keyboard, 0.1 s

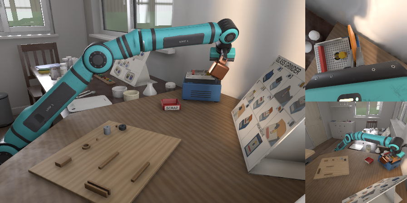R 338 256 1114, 10 85 52, 98 0 -20, 4. Base. Camera 414, 0 36 93, 100 0 0

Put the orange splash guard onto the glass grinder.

> f5 x4
